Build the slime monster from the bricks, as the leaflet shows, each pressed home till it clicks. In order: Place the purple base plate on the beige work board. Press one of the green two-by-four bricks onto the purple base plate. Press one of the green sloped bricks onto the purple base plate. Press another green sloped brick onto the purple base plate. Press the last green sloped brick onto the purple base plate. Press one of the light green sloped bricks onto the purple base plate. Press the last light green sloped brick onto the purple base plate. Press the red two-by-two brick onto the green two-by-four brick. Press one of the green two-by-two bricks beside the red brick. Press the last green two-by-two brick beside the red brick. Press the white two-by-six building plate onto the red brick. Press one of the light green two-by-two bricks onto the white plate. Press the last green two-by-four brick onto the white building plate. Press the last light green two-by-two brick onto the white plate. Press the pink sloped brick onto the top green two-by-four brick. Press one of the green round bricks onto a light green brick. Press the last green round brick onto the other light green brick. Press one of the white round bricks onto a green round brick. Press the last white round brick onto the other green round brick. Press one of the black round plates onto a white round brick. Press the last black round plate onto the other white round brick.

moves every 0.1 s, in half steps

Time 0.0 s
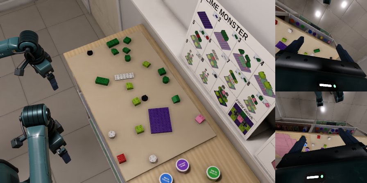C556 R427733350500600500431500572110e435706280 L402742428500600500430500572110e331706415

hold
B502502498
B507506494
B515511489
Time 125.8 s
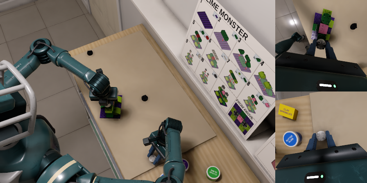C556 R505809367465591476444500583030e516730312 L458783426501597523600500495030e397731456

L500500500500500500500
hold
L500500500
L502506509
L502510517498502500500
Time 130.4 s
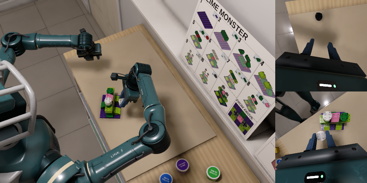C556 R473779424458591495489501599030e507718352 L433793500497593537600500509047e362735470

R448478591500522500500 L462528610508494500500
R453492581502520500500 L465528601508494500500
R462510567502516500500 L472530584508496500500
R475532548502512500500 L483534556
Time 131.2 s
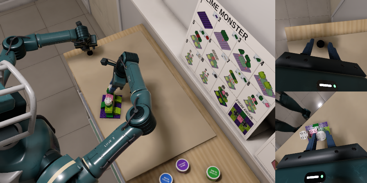C556 R462783443458591502505500600030e497721369 L425802524494591542599500513047e361740470

hold
R493506503500502500500 L502516500500496500500
R487512505 L504530501500494500500
R481518504 L502532500
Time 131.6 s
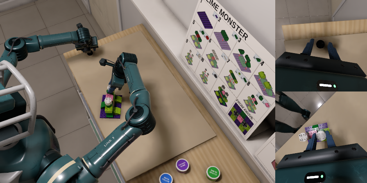C556 R460785444458591502505500600030e496722370 L425807524493591541599500516047e362742470

R482518500 L502526500
R494508501 L500518500
R503502503 L500512500500500500471
R500502502 L500506500
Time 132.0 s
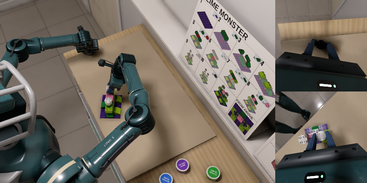C556 R459786444458591502505501600030e496723370 L425810524493591541599500516037e363744469

R494504501
R496512499
R498522498498500498500
R501524496
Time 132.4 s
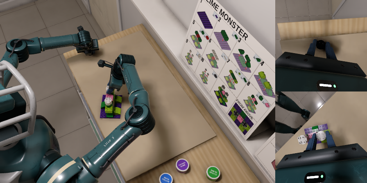C556 R459787444459591502506500600030e496723370 L425810523493591542599500516031e363744469

R501522496e497500505
R500514498498500500500e498498502
R500506500
R500504500
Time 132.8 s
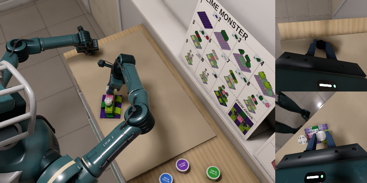C556 R459787444459591502506500600030e495722371 L425810524493591541599500516031e363744469

hold
R500502500500500500500
hold
R500502500500500500514
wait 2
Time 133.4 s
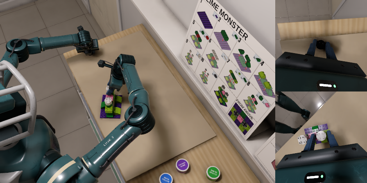C556 R459787444459591502506500600043e496722370 L425810524493591541599500516031e363744469

hold
L500500502
R500490500 L500490502
R500480500 L500478500e496482501
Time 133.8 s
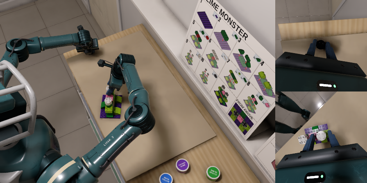C556 R459786444459591502506500600044e496722370 L425809524493591541599500516031e363744469

R500470500 L500464500
R502464500500502500503 L501458496500502500500
R516470502500512500500 L506456483500510500500
R534484502500524502500 L514456464500522500500
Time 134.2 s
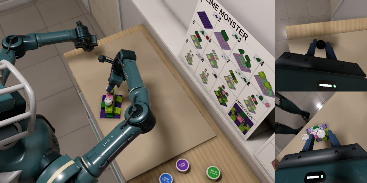C556 R461779444459591505512500599047e496718369 L426799521496591542600500510031e361739470

R563500504500542502500 L527456436500542500500
R587514508500560500500 L535462412500558500500
R601534509500572500500 L540464396500566500500
R604552510500576500500 L544464389500572500500
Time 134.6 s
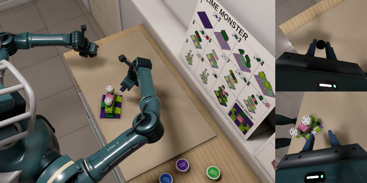C556 R480784446465591523557501582047e502718361 L434790501514590540594500466031e353735471

R598562510500568500500e516512475 L544466389498574500500
R586566510500560500500 L544468387498574500500e496480499
R562570506500544498500 L545468385500574500500
R536568502500526498500 L547466386500574502500
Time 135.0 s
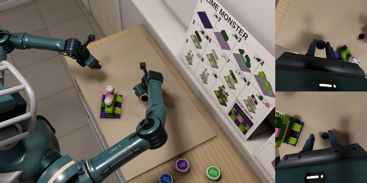C556 R497799447477591535584500554047e505723358 L444783476534590526561501420031e351731471

R518542502500512500500 L547468386498574502500
R504514501500504500500 L544472389498574500500
L540482396498568500500
L535496410498558500500
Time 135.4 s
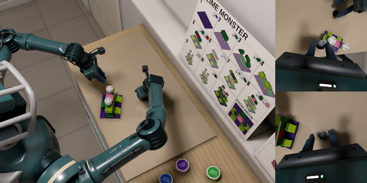C556 R498803448478591536586500551047e505725358 L454778452542591505512500401031e358730470

L525508438500542500500
L515510462500526500500
L508506483
L503502495498502500500
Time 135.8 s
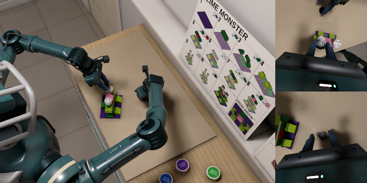C556 R498803448478591536586500551047e505725358 L457779445542591498495500400031e363731470

hold
hold
R502516500500498500500 L506506499
R504532501 L515512499502498500500e515494497
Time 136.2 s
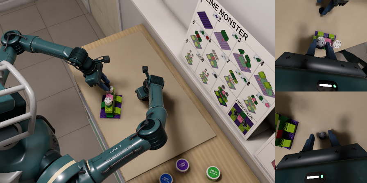C556 R498805448478591536585500552047e505726358 L458780445542591498495500400031e364732470

R504534501500498500500 L521518499e517498498
R502524500 L518516500
R500518500 L506508499
R500512500500500500471 L494502499
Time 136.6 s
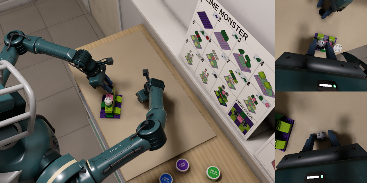C556 R499810448478591536585500553047e505730360 L461782445542591499496500400031e367732469

R500506500 L498500498
L504504499
L502512500500500502500
L496522501500500502500
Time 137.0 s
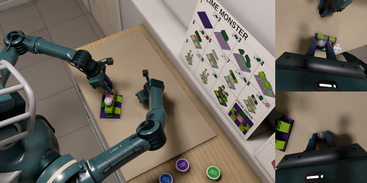C556 R498810448478591536585500553030e505730360 L461783445542591499496501400031e367732469

L496526501499500504500
L496522499
L496514499500500502500
R502502502 L498504500
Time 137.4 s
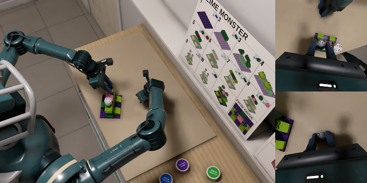C556 R499811448478591536585500553030e505730360 L460783445542591499496500400031e367732469

L498502500
L500502500500500500500
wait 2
L498502500500500500514
hold
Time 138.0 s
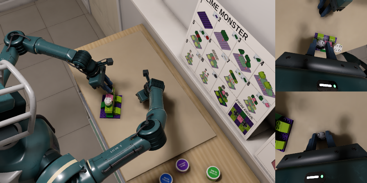C556 R499811448478591536585500553030e505730360 L460783445542591499496500400032e367732469

hold
hold
R500494500 L502488500
R500484500 L502470500
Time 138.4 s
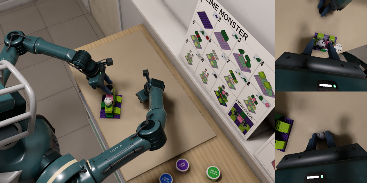C556 R499810448478591536585500553030e505730360 L460782445542591499496500400045e367732469

R500472498 L495462505
R500464498 L483470512
R493454496500494500500 L467480529
R481444492500486500500 L448488546
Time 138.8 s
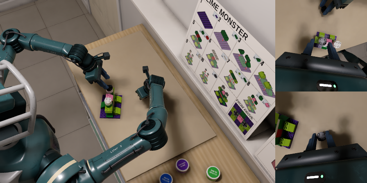C556 R498802447477591535584500554030e506726358 L456776448542591499496500400045e362729470

R465438482500474500500 L438494554
R445442471500460500500 L438496554
R430446463500450500500 L449500544
R423446460500444500500e498472489 L467506529
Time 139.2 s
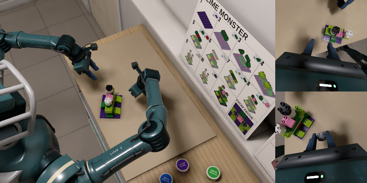C556 R487789442469591528566500575030e507719354 L443775459542591499496500400045e347731471

R420448457500442500500 L484508515e484500498
R422452457498440502500 L495504505e496496499
R425464460498444502500 Le498494500
R430486465500450500500
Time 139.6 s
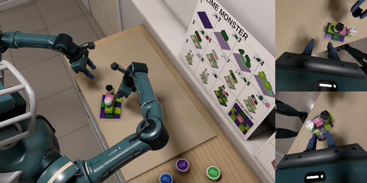C556 R470779432460591511527500596030e505714353 L441776461542591499496500400045e344731470

R443502471500460500500
R463510481500474502500
R482510490500486502500
R495504497500494500500
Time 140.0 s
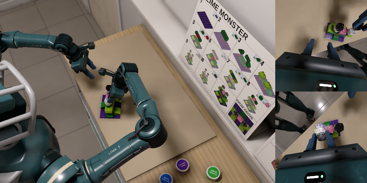C556 R461780428458591502505500600030e505716355 L441776461542591499496500400045e344730470

hold
hold
R491506502
R483512504498502498500
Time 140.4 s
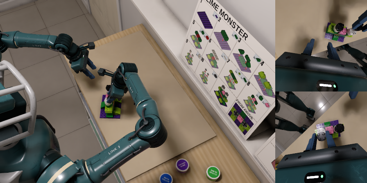C556 R460780428458591502505500600030e504716356 L441776461542591499496500400045e344730470

R479518501
R480518499
R494508501 L500500500
R504502501
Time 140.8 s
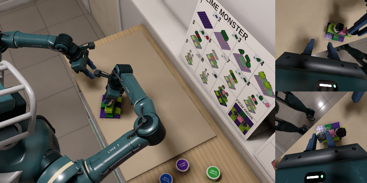C556 R457783428459591502506500600030e503716358 L441776461542591499496500400045e344730470

R500502502
R496504501
R496512499
R501520496498500500500
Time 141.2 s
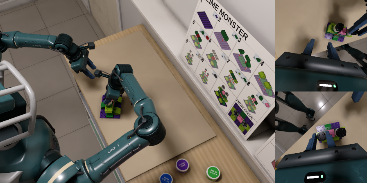C556 R457783428459591502506500600030e503716358 L441776461542591499496500400045e344730470

R501522496
R501522496
R500514498
R500506498500500500500
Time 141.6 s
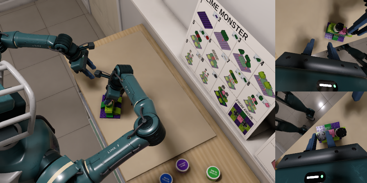C556 R457783428459591502506500600030e504717358 L441776461542591499496501400045e344730470

R500504500
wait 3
R500500500
hold
hold
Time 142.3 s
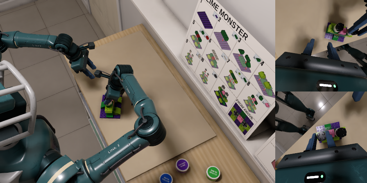C556 R457783428459591502506500600030e504717358 L441776461542591499496500400045e344730470

hold
R500500500500500500513
hold
hold
hold
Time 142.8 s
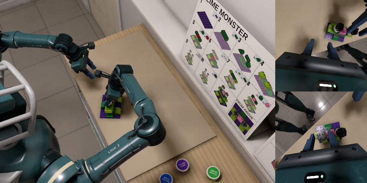C556 R457783428459591502506500600043e504717358 L441776461542591499496500400045e344730470

L497500503
R500486500 L467494529
R500468498 L428488562500500500540
R501466488 L414496572500502500540
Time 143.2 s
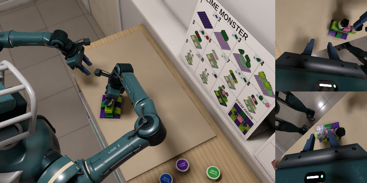C556 R457780428459591502506500600043e504715357 L434774468542591499496500400046e336731469

R502476472498500500540 L421508568500502500540
R510486447498500500540 L453510543500500502535
R514492421500498500540 L484506515
R516494405500500500535
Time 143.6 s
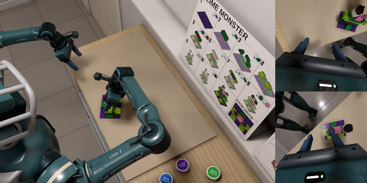C556 R459776417459591502505501600064e508713346 L422776477541591498495500400082e326733466

R515496399500500500500e526492403 L500500498
R515498399e519492402
R516498397
R514500403
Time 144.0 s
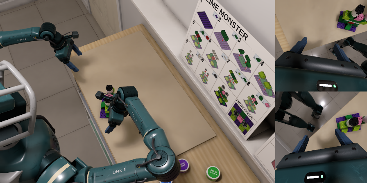C556 R462775394459591502506500600090e513712324 L422776477541591498495500400090e326733466

R513502415
R510504437
R507508461
R504506482
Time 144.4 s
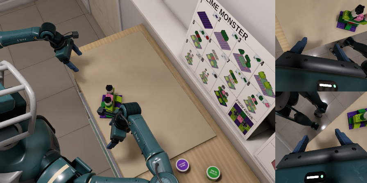C556 R464776380459591502505500600090e513716309 L422776477541591498495500400090e326733466

R501502494
hold
hold
hold
